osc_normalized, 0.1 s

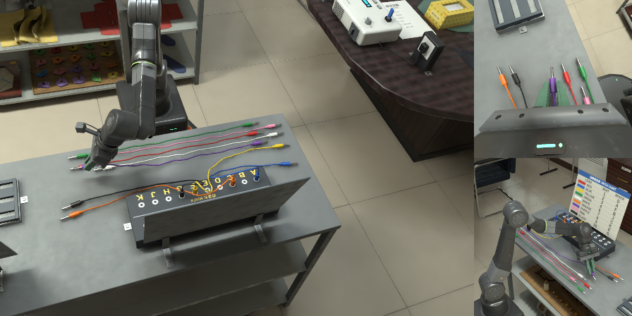R 492 -294 71, -12 -51 -85, -97 24 0, 14. Base. Camera 1375 -250 1232, -54 29 -79, 33 94 12

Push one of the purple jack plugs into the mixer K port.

[0.002, 0.022, 0.035, 0.080, -0.027, -0.084, 1.00, 0.000, 0.000, 0.000]
